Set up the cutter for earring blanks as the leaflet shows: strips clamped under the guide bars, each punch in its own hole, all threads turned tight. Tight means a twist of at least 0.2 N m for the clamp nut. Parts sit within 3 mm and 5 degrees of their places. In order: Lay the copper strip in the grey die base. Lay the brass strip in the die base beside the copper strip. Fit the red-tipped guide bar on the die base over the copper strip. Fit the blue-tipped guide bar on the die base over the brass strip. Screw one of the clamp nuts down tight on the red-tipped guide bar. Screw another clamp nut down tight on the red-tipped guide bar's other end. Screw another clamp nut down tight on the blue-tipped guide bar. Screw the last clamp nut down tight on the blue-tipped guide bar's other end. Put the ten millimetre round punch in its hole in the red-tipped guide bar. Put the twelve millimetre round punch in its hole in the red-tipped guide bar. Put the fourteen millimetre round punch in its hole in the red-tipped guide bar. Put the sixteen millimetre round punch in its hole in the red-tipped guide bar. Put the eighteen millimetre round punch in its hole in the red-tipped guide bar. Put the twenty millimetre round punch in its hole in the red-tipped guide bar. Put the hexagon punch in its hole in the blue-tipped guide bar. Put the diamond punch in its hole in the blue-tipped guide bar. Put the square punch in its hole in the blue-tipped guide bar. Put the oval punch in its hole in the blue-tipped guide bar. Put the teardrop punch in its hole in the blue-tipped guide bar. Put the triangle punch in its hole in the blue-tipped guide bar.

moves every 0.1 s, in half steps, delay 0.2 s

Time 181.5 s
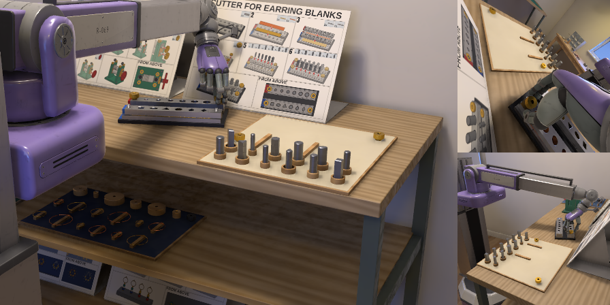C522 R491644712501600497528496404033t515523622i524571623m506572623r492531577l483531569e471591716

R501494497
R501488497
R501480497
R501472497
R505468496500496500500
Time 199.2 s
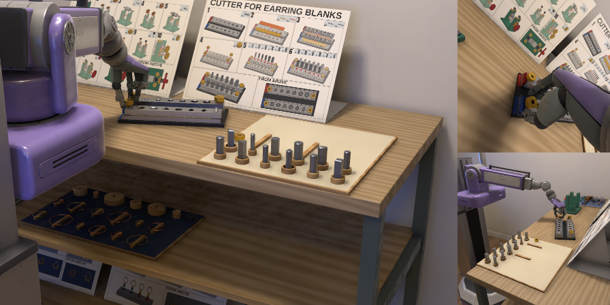C522 R434643699504600496537502593030t515525622i524570623m506571623r491531576l482532567e420587650

R504498499503392503500l500500502
R504496499501388504500
R503496501501386504500l501500502
R503496501500386504500
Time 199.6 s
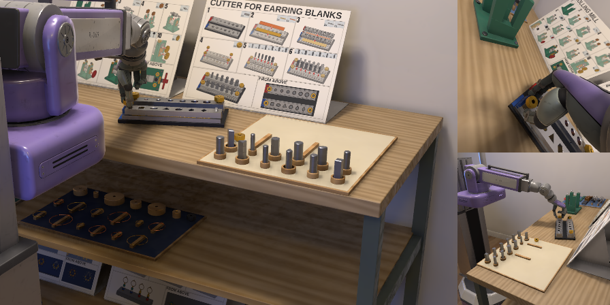C522 R434643699505600500465502594030t515525622i524570623m506571623r491531578l482532569e436588649

R502496499498384507500
R504498499497386508500
R504498499495386508500
R503498501494400507500
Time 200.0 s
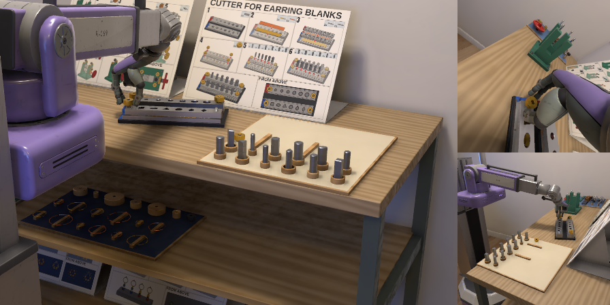C522 R434643699502600503409501541030t515525622i524570623m506571623r491531579l482532570e451588663

R503496501494428507500
R500496500495458504500
R501496497496482501500
R501498497
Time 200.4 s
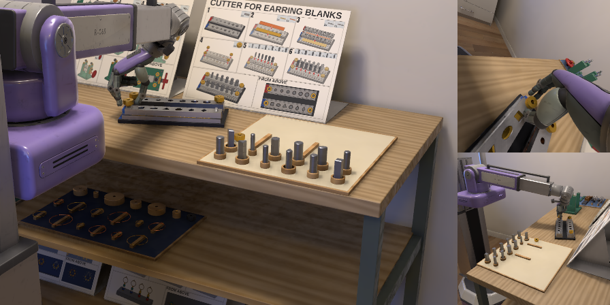C522 R434643699497600500402497482030t515525622i524570623m506571623r491531579l482532570e455590683

hold
hold
Rt500503500i500496500m500496500
R499498498t500506500i500494500m500494500
R499498498500502500500t500509500i500494500m500494500
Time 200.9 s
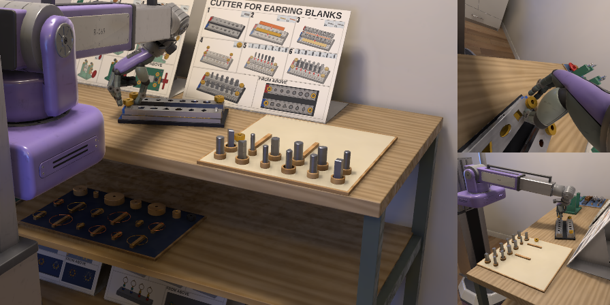C522 R434643699497600499403497478030t515525622i524570623m506570623r491531579l482532570e455590686

R499498498500506500500t500504500i500494499m500494500
R501498497500516500500t500501500i499498500m500499500
R501498497502532499500t501512496i499494499m500494497r500499497l500500499
R501498497502564499500t503523490i498488497m499489494r500499496l501499496
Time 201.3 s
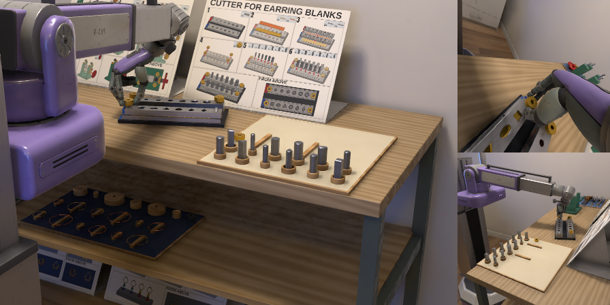C522 R434643699497600498402497481021t515529623i524564623m507565624r491531579l482532570e455590686

R501498497501594502500t504529486i497484495m499485493r500499496
R501498497501610502500t504528487r500499496l502499496
R499498498502614499500t504528487i497484495m499485494r500499496l502500496
R499498498502616499500r500499496l501500496
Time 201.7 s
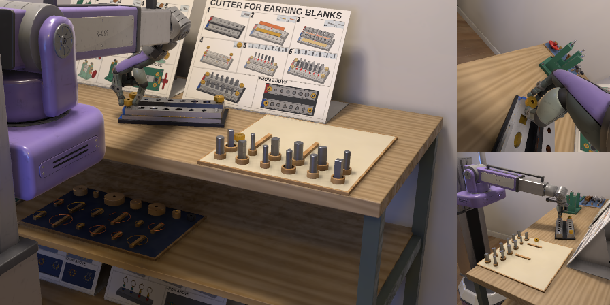C522 R434643699497600500405497530017t515531621i524563623m506563622r491530575l483531567e456590674

R499498498502616499500r500499496l501499496
R499498498502614499500t504529487m500486494r500499496l500499496
R499498498501612497500r500499496
R499498498501604497500r500499496l500500498
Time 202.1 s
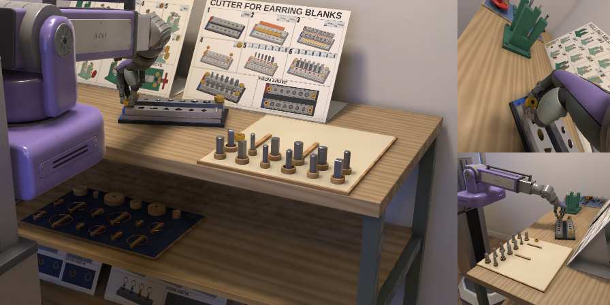C522 R434643699498600501455498589017t515531621i524563623m505563622r492529571l484531561e446589654

R499498498501598497500r500500496l500501498
R499498498501596497500
R499498498501600497500r500500496
R500498500501604497500
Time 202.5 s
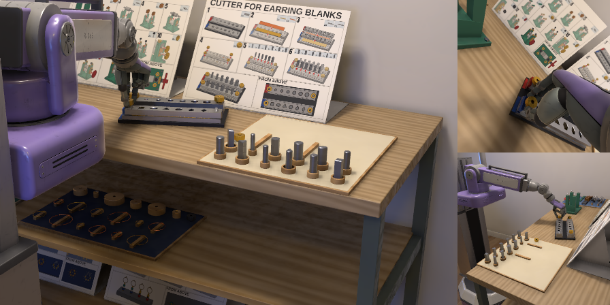C522 R434643699499600502525498597017t514531621i524563623m506563623r492528567l483531558e429588646

R500498500500608496500
R502498499499614496500
R502498499499616498500
R502498499497616499500
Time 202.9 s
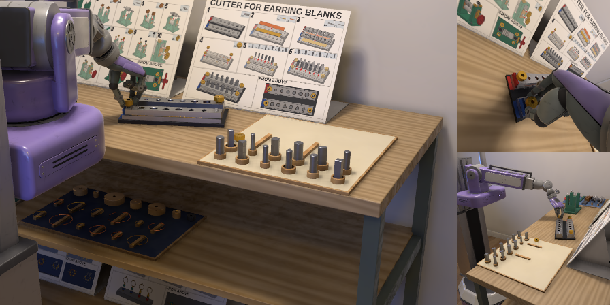C522 R434643699501600502583498555017t514531621i524563623m506563623r492528565l483531557e414589653

R502498499497618499500
R502498499497616499500
R502498499496616500500
R502498499496606500500
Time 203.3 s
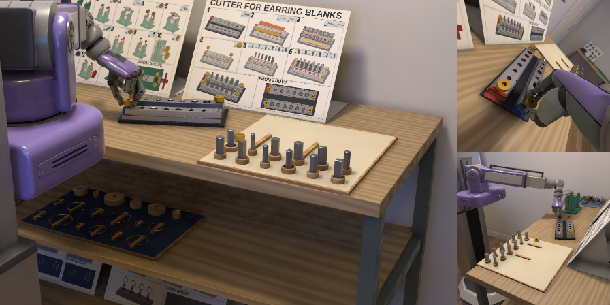C522 R434643699502600501598498478017t514531621i524563623m506563623r492528565l483531557e406589673

R502498499496580500500
R501498497498550501500
R501496497498524501500
hold
